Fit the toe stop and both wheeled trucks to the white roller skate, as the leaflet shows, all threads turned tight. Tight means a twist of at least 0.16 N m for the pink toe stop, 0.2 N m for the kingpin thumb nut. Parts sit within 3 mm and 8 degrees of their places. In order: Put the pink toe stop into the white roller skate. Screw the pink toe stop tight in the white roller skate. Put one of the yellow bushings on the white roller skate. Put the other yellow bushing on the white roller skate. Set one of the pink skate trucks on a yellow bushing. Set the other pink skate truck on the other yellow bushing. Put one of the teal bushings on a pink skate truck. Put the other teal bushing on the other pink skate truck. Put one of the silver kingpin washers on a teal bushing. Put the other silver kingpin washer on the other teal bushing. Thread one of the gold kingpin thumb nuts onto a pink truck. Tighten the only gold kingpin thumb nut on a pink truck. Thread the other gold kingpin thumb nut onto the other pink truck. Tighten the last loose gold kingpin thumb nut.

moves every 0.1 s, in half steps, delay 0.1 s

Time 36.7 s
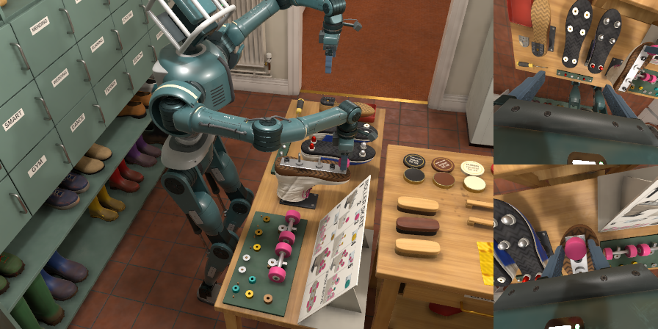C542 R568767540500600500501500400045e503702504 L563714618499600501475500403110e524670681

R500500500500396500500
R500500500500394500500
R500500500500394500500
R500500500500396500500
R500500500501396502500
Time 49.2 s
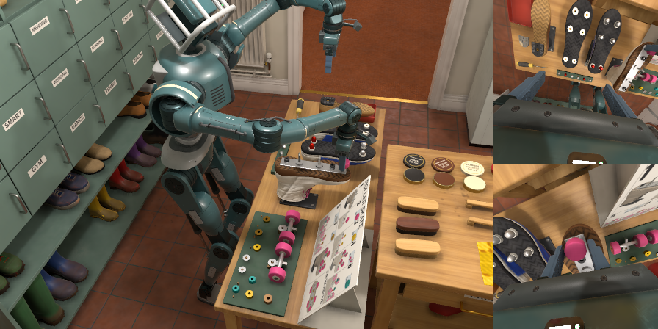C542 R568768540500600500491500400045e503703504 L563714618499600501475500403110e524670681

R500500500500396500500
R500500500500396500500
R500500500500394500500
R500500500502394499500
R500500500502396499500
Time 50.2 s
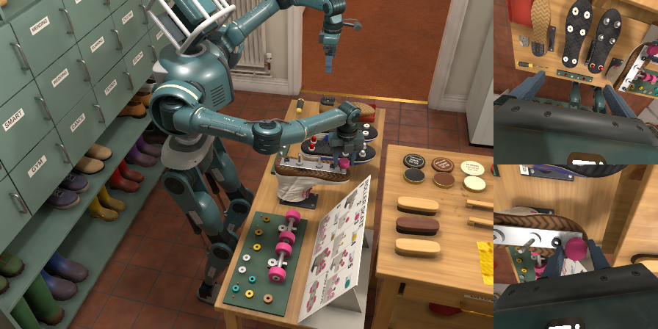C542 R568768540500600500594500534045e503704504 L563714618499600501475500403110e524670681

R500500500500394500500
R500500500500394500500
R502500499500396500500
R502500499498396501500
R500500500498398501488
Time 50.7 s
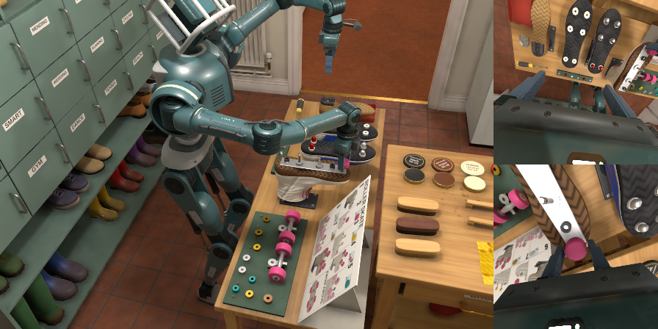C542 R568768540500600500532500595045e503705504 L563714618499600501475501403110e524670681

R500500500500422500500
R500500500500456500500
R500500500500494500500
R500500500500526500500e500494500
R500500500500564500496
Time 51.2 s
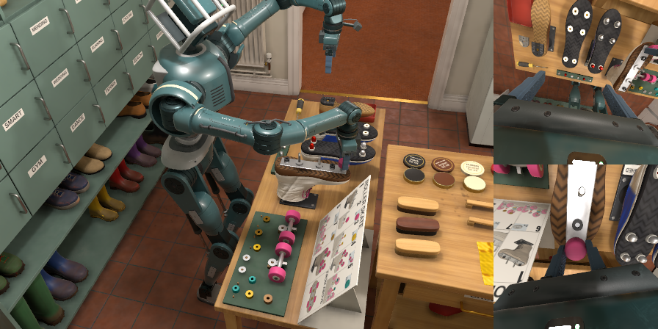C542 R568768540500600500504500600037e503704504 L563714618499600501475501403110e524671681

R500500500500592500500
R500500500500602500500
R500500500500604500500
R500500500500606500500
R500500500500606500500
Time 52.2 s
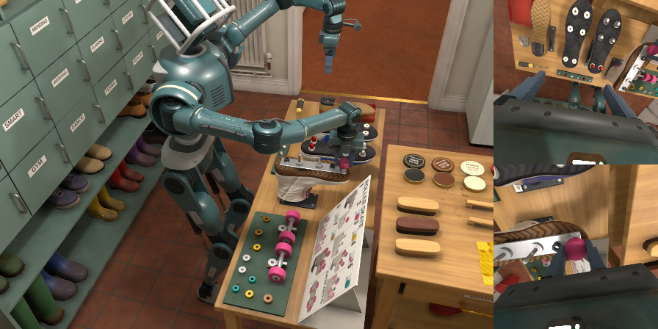C542 R568768540500600500587500451036e503704504 L563714618499600501475501403110e524671680

R500500500500606500500e500488500
R500500500498606501500
R500500500498606501500
R500500500500606500500
R500500500500604500500
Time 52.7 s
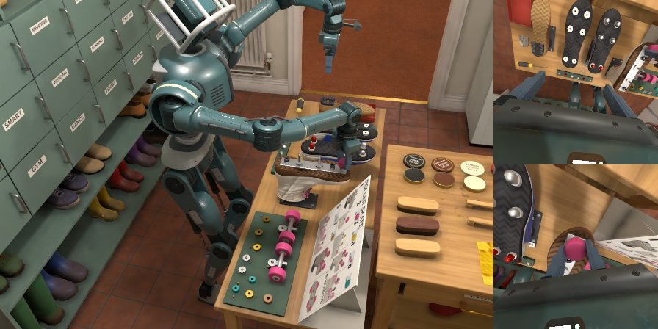C542 R568768540500600500505500400036e503703504 L563714618499600501475500403110e524670681

R500500500500604500500
R502500499500606500500
R502500499498606501500
R502500499498606501500
R502500499497606500500
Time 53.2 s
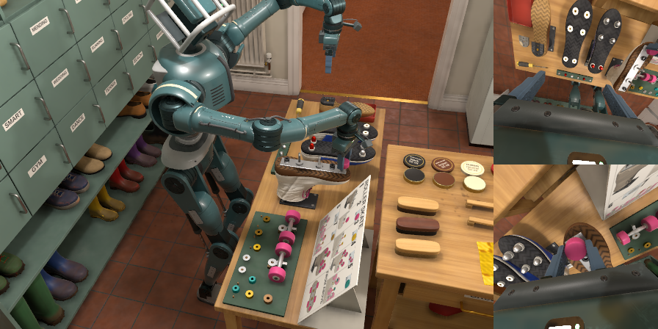C542 R568768540500600501425500434036e503702504 L563714618499600501475500403110e524670681

R502500499497606500500
R500500500500604500500
R500500500500604500500
R500500500500606500500
R500500500500600500500
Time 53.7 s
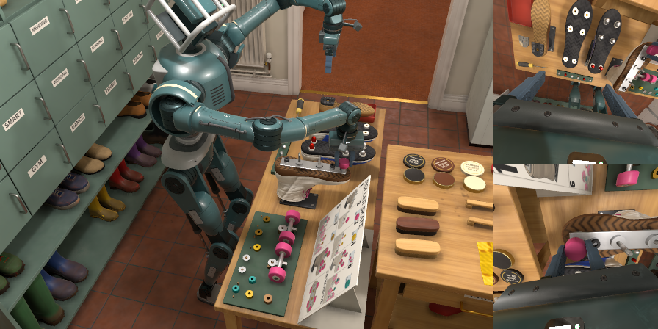C542 R568768540500600500407500537036e503702504 L563714618499600501475500403110e524670681

R499500498500576500500
R499500498500548500500
R500500500500524500500
hold
hold
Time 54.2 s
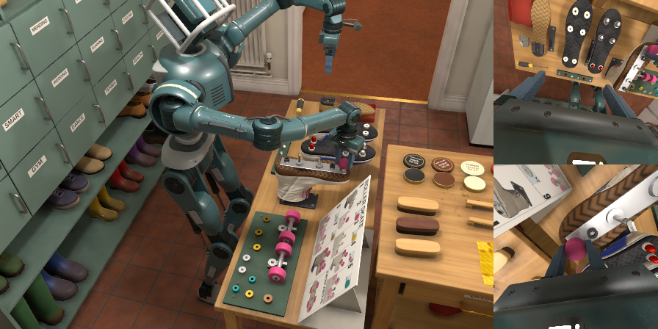C542 R568768540500600500423500564036e503702504 L563714618499600501475500403110e524670681

R499500498500484500510
R499500498500464500509
R500500500500434500500
R501500502500408500500
R501500502500398500500
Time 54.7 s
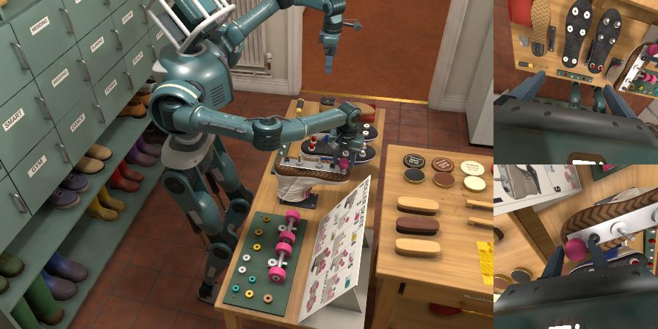C542 R568768540500600500402500522045e503702504 L563714618499600501475500403110e524670681

R500500500500396500500
R500500500500394500500
R500500500500394500500
R500500500500396500500
R500500500500396500500
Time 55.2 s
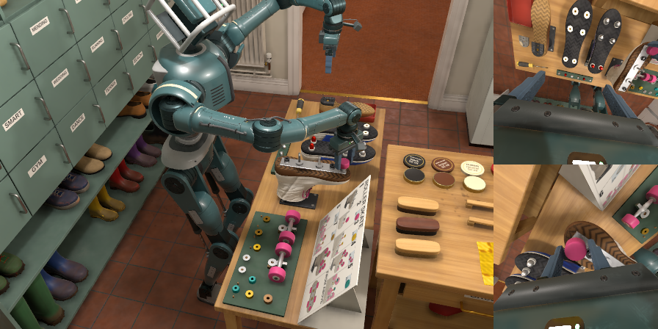C542 R568768540500600500429500430045e503703504 L563714618499600501475500403110e524670681

R500500500500394500500
R500500500500394500500
R500500500500394500500
R500500500500396500500
R500500500500396500500
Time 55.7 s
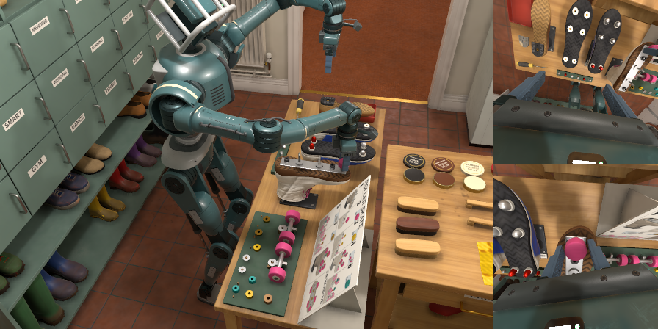C542 R568768540500600500521500402045e503704504 L563714618499600501475500403110e524670681

R500500500500396500500
R500500500500394500500
R500500500500394500500
R500500500500394500500
R500500500501396502500
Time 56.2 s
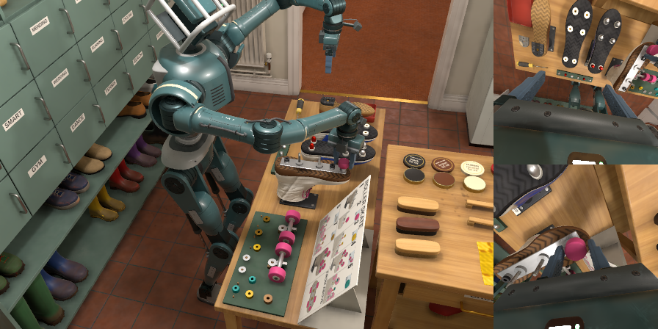C542 R568768540500600499597500475045e503704504 L563714618499600501475500403110e524670681

R500500500501396502500
R500500500502394499500
R500500500502394499500
R500500500500396500500
R500500500500396500500
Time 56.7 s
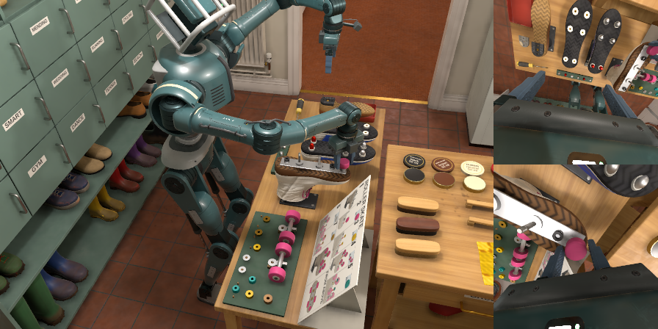C542 R568768540500600500573500568045e503705504 L563714618499600501475500403110e524670681

R500500500500396500500
R500500500500394500500
R500500500500400500486
R500500500500424500500
R500500500500452500500
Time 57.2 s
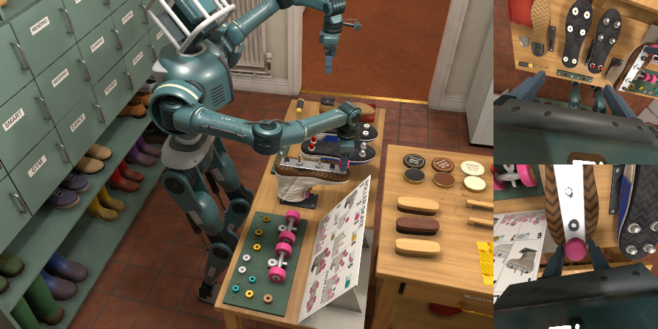C542 R568768540500600500497500600037e503705504 L563714618499600501475500403110e524670681

R500500500500476500500
hold
R500500500500500500494
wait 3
R500500500500516500500
R500500500500536500500
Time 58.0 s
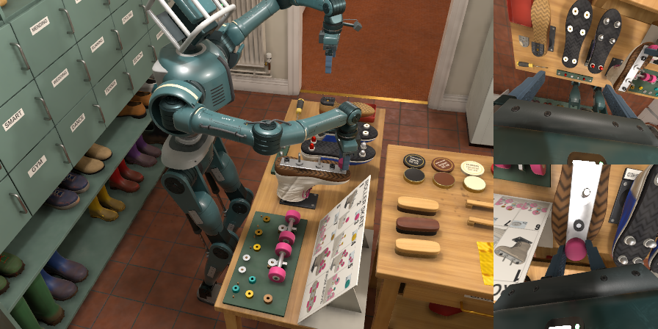C542 R568768540500600500496500600036e503705504 L563714618499600501475500403110e524670681

R500500500500568500500
R502500499500596500500e500490500
R502500499500606500500
R502500499500608500500
R502500499498610501500
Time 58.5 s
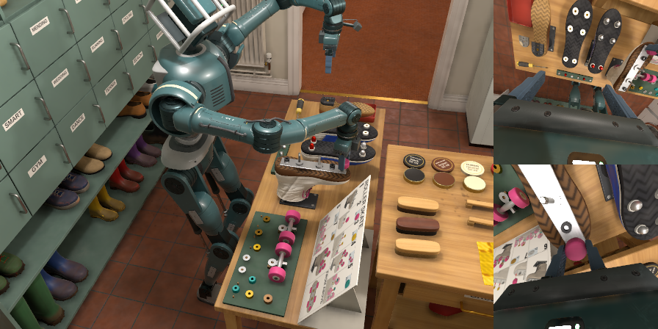C542 R568768540500600500572500569036e503704504 L563714618499600501475500403110e524670681

R500500500498610501500
R500500500498608501500
R500500500498610501500
R499500498500610500500
R499500498500608500500
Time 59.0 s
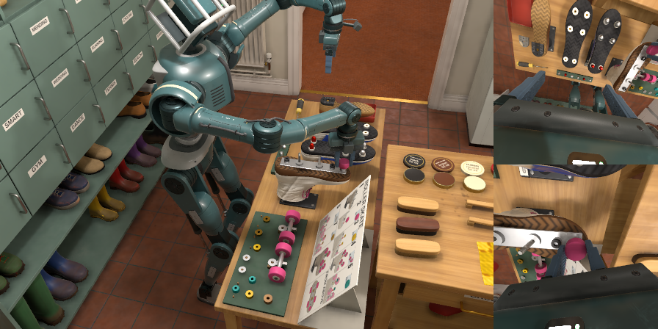C542 R568768540500600500596500472036e503704504 L563714618499600501475500403110e524670681

R500500500498610501500
R500500500498610501500
R500500500500610500500
R499500498500606500500
R499500498500592500500
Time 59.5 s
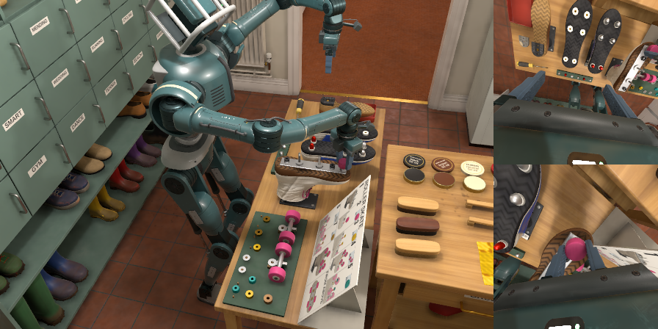C542 R568768540500600500526500403036e503703504 L563714618499600501475500403110e524670681

R500500500500578500500
R500500500500570500500
R500500500500568500500
R500500500500568500500
R500500500500566500500
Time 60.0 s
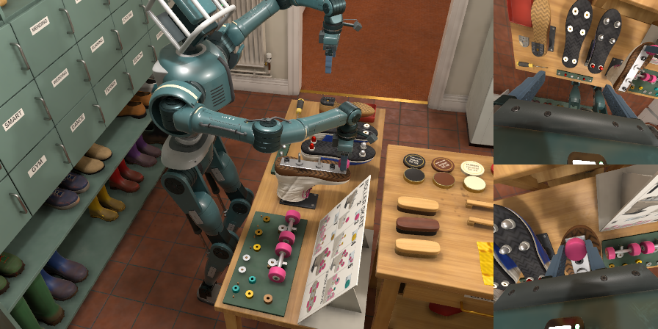C542 R568768540500600500464500407036e503703504 L563714618499600501475500403110e524670681

R500500500500568500500
R500500500500568500500
R500500500500568500500
R500502500500568500500
R500502500500568500500
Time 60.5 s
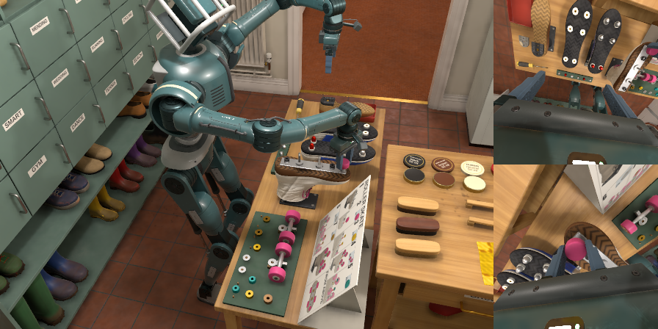C542 R568768540500600500412500453036e503703504 L563714618499600501475500403110e524670681

R500502500500568500500e500490500
R500502500500568500500
R500502500500568500500
R500502500500568500500
R500502500500568500500
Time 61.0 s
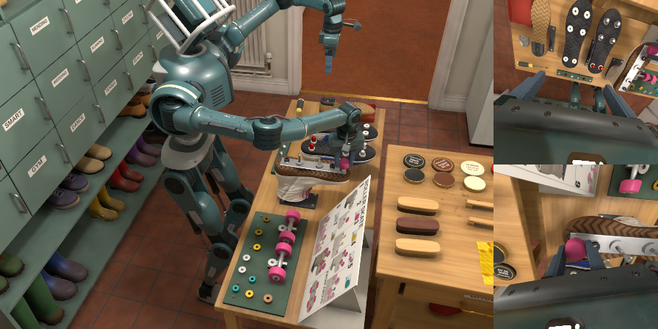C542 R568768540500600500401500516036e503702504 L563714618499600501475500403110e524671681

R500502500500568500500
R500502500500562500500
R500502500500538500500
hold
R500502500500502500500
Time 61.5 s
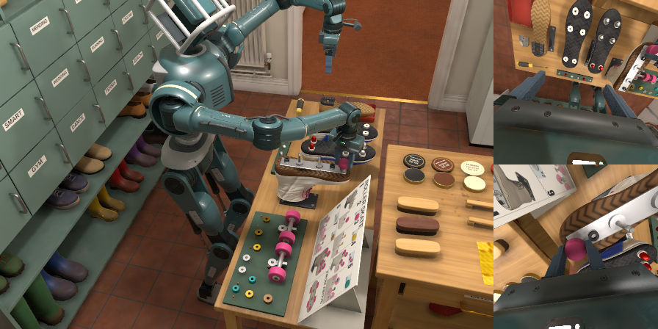C542 R568768540500600500417500556036e503701504 L563714618499600501475500403110e524671681

hold
R500502500500498500510
R500502500500484500509
R500500500500466500500
R500498500500444500500
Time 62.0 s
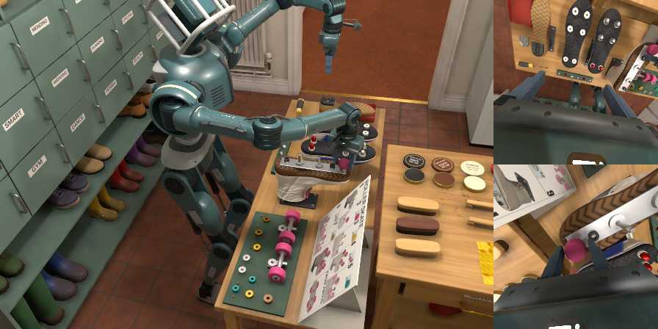C542 R568769540500600500413500549045e503702504 L563714618499600501475501403110e524671681

R500498500500426500500
R500500500500418500500
R500500500500420500460
R500500500500436500460
R500500500500456500463
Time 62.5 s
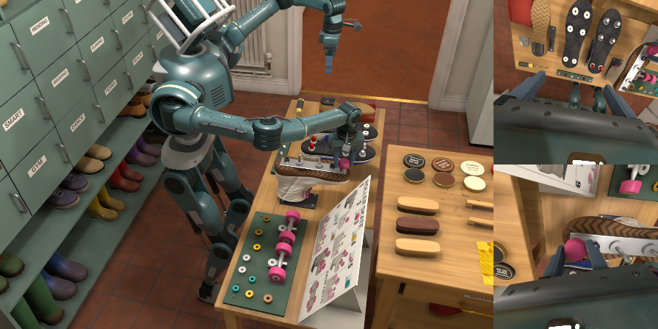C542 R568768540500600500402500482037e503702504 L563714618499600501475500403110e524671681

R500500500500478500500
R500500500500494500500
hold
hold
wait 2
R500500500500516500500
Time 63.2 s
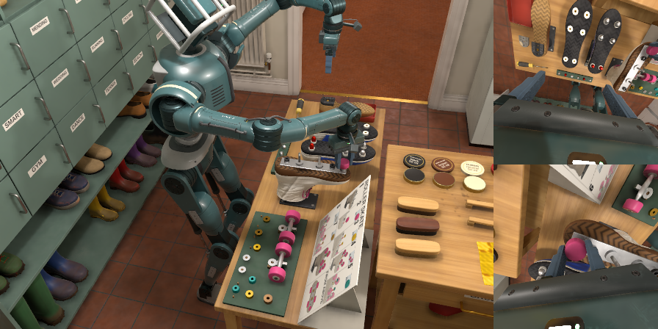C542 R568768540500600500405500470036e503702504 L563714618499600501475500403110e524671681

R500500500500534500500
R500500500500550500500
R500500500500560500500
R500500500500566500500
R500500500500566500500
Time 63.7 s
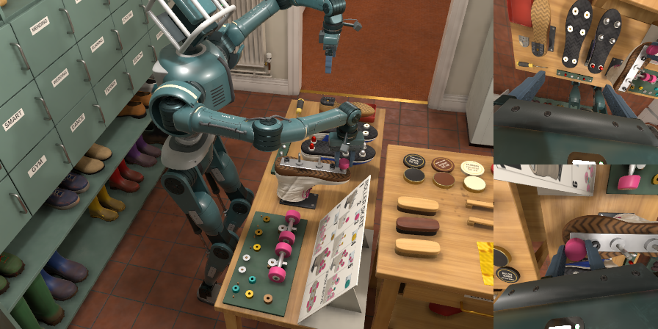C542 R568768540500600500402500521036e503702504 L563714618499600501475501403110e524671681

R500500500500500500500
hold
hold
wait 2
R500500500500500500500
R500500500500510500500
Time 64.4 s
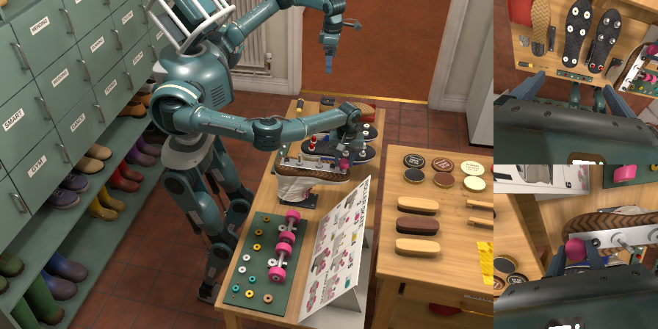C542 R568768540500600500401500516036e503702504 L563714618499600501475500403110e524671681

R500500500500518500500
R500500500500516500500
hold
hold
R500500500500502500510
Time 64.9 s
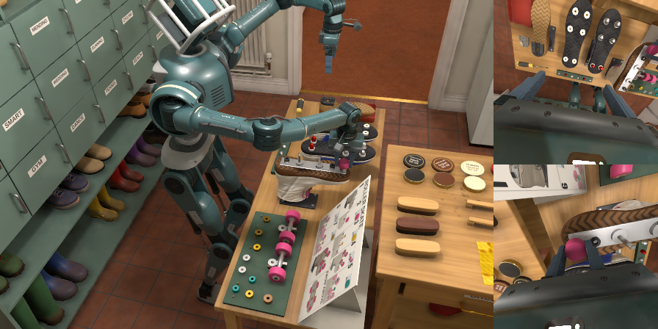C542 R568768540500600500403500524036e503702504 L563714618499600501475500403110e524671681

hold
hold
hold
R500498500
R500484500
R497466500
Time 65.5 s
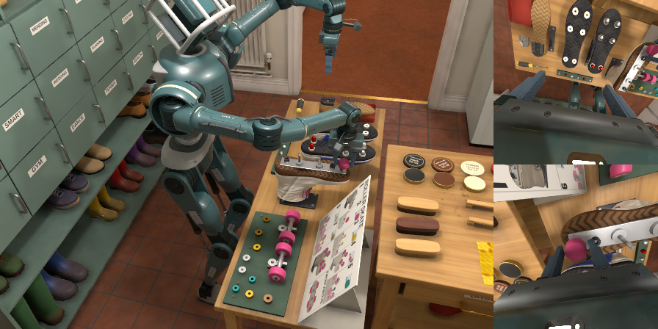C542 R568767540500600500403500525046e503701504 L563714618499600501475500403110e524671681

R487450492
R472446481
R444474461
R420506449500500500496
R412528444
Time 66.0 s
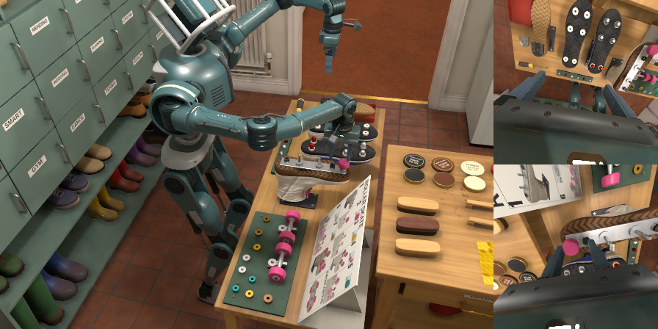C542 R556759532501600500403501525043e495696490 L563714618499600501475500403110e524671681

R412538444501494502500
R413544446500472503500
R414546448498448501500
R414548448500434500500
R417550448501430502500
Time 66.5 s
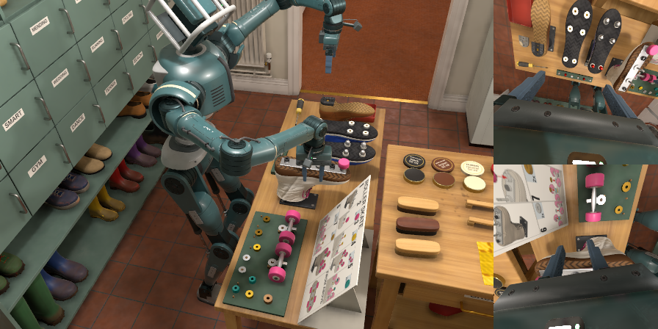C542 R532771517501600500400501491042e475700471 L563714618499600501475500403110e524671681

R417550448500430503500e427514458
R417552448498430501500e422508462
R420552449500432500500
R420554449500432500500
R421556450500430500500
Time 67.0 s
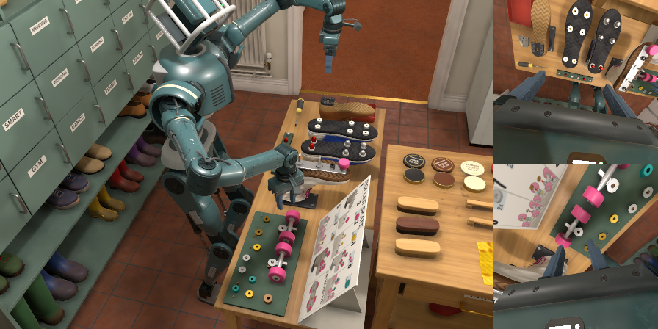C542 R512784505500600500423500437042e453704461 L563714618499600501475500403110e524670681

R422556452500430500500
R430552456500436500500
R440548464498446501500
R456540472498468501500
R472532481500488500500
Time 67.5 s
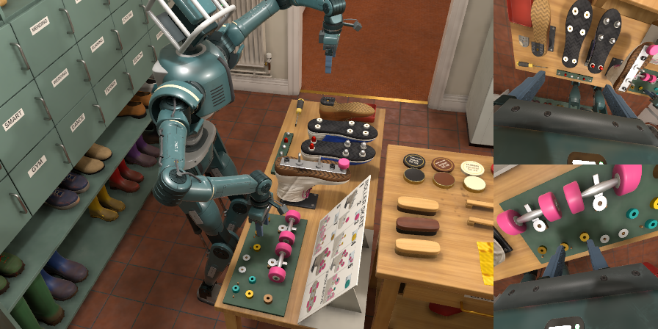C542 R492799492500600500471500404042e436707458 L563714618499600501475500403110e524670681

R485522489
R492514496
hold
hold
hold
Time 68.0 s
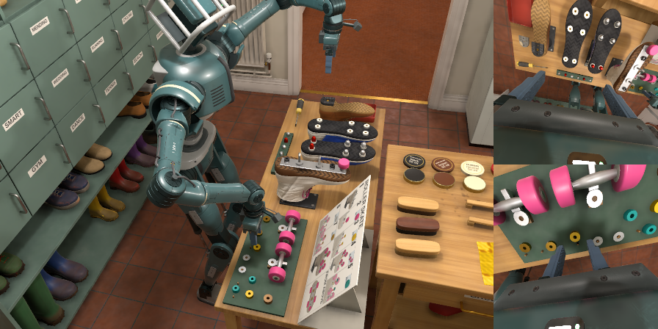C542 R489802491500600500472500404042e435708458 L563714618499600501475500403110e524670681

hold
R501510502
R500520503
R500532503501500502500
R500540503e528506502
R500542503e526506502
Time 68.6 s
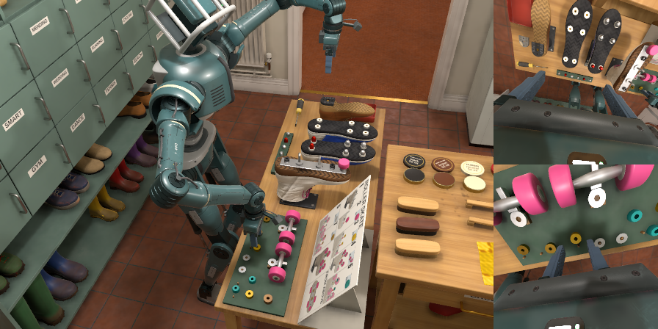C542 R489808491500600500472500404042e439709459 L563714618499600501475501403110e524671681

R500538500
R497534500
R500524500
R502514499
R500508500
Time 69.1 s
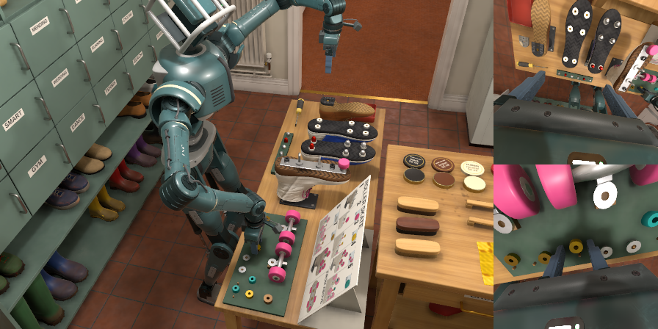C542 R489817491500600500472500404042e443712460 L563714618499600501475501403110e524670681

R500504500
hold
hold
R500500500500500500460
R500500500500500500460
R500500500500500500461
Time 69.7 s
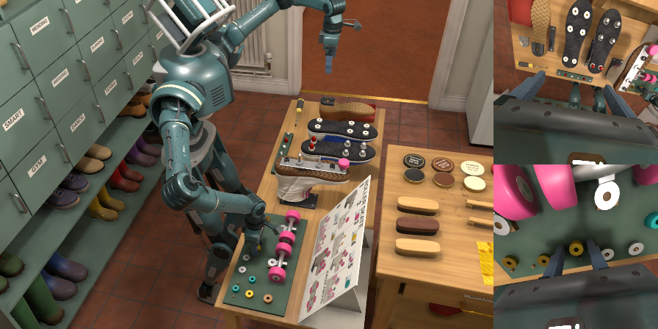C542 R489817491500600500472500404030e444713460 L563714618499600501475500403110e524671681

hold
hold
hold
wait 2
R500484500
R502466503
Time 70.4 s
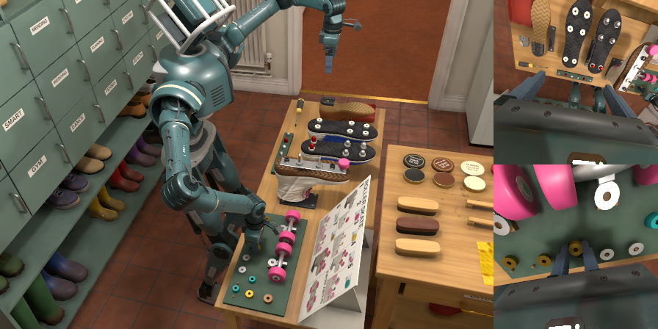C542 R489816491500600500472500404023e443712460 L563714618499600501475500403110e524671681

R512448511500512500500
R521434520500524500500
R531424530500536500500
R541418537500544500500
R547418543500548500500e537478504
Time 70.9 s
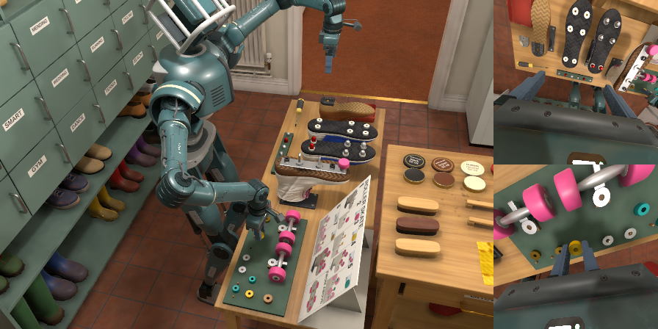C542 R496797498500600500448500414023e442708459 L563714618499600501475501403110e524671681

R549422546498548501500
R553424548500548500500
R554426550500550500500
R556430551500550500500
R558434555501548502500
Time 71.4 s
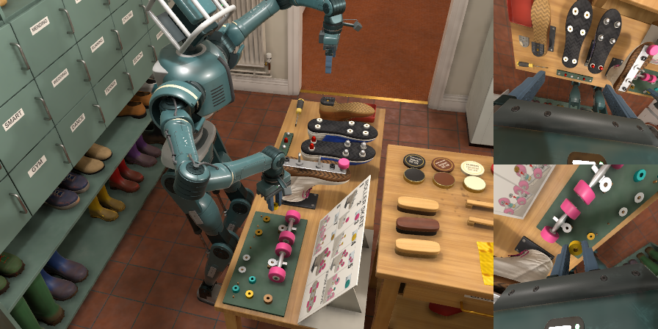C542 R511776511500600500415500447023e458702462 L563714618499600501475501403110e524670681

R562438557501548502500
R563442559500548500500e575472538
R564448560499548498500e575468545
R568454562499548498500
R570460566502550499500
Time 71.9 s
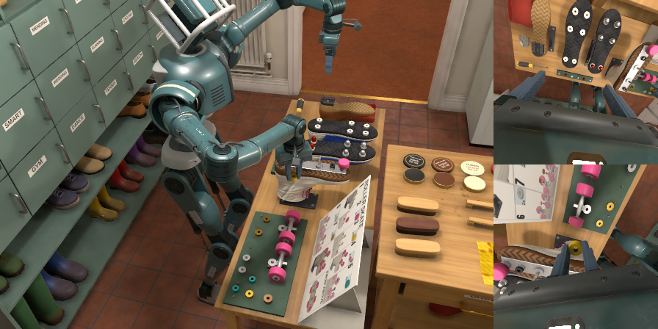C542 R527762526500600499401500486023e479695474 L563714618499600501475501403110e524671681

R570466566502548499500
R564480560500542500500
R558490555500536500500
R544502542502522499500
R532510529500508497500
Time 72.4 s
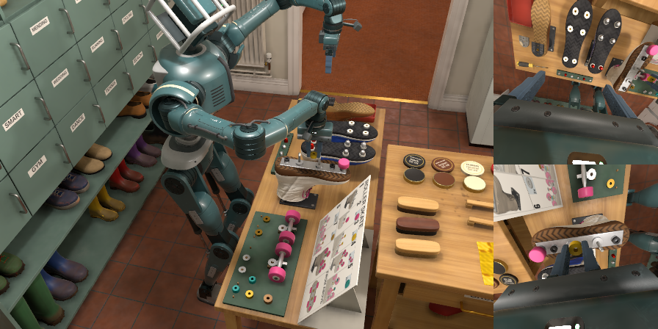C542 R544756543499600500403499525023e494694490 L563714618499600501475501403110e524670681

R518512515
R506510505
R501506502
hold
R500500500
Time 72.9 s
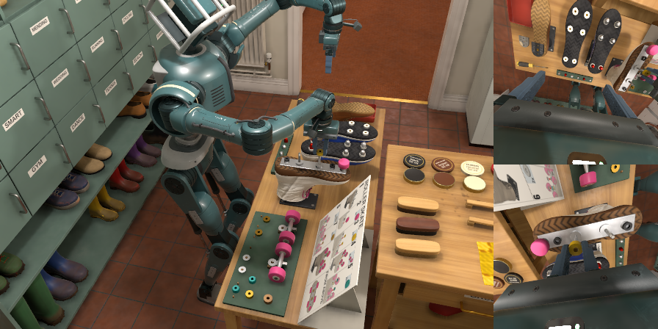C542 R548758545500600500404500527023e496695492 L563714618499600501475500403110e524670681

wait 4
R500502500
R500504500
R500508500
R500510500
R500512500
R500512500
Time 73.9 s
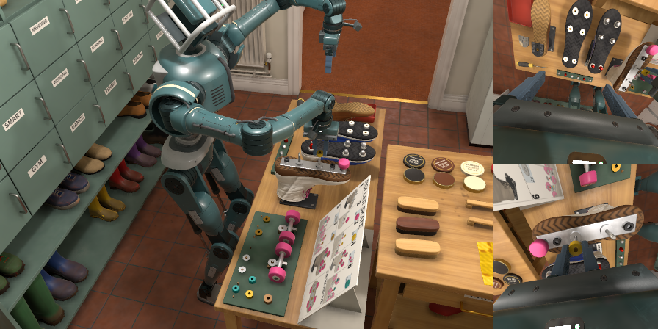C542 R548760546500600500404500527023e496696492 L563714618499600501475500403110e524671681

R500510500
R500510500
R500510500
R500510500
R500512500
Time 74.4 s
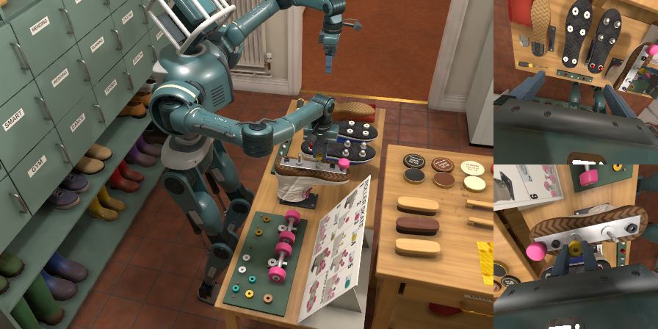C542 R548763545500600500404500527023e496697492 L563714618499600501475500403110e524671681

R500512500
R500510500
R500510500
R500510500
R500510500
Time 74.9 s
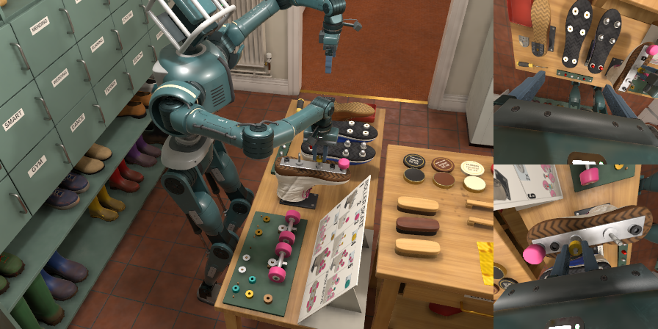C542 R548766546500600500404500527023e497699492 L563714618499600501475500403110e524671681

R500512500
R500512500
R500512500
R500512500
R500510500
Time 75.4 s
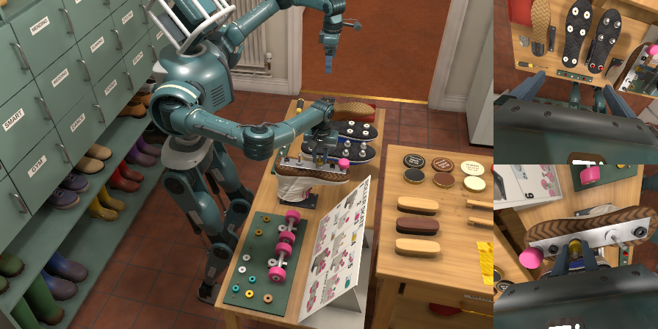C542 R548769546500600500404500527023e497701493 L563714618499600501475500403110e524671681

R500506500
R500504500
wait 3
R500502500
hold
R500504500
hold
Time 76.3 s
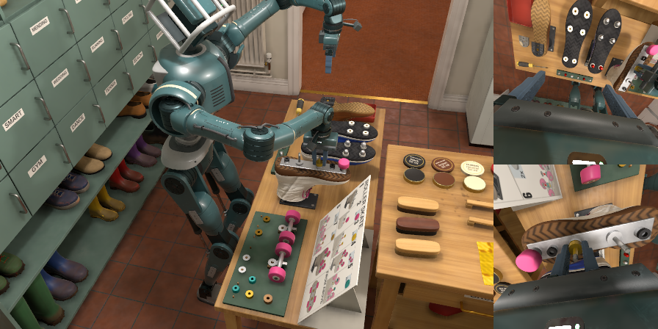C542 R548770546500600500404500527023e497701493 L563714618499600501475500403110e524670681

R500500500
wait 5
R500500500500500500510
R500500500500500500509
hold
hold
R500496500
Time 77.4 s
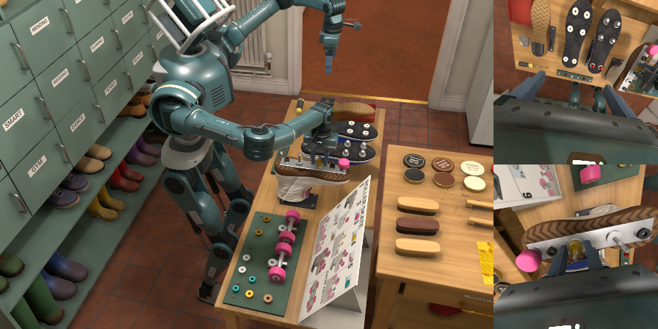C542 R548770546500600500404500527032e497701493 L563714618499600501475500403110e524670681

R500482500
R500466500
R498446497
R492436489500502500500
R473454458500510500500
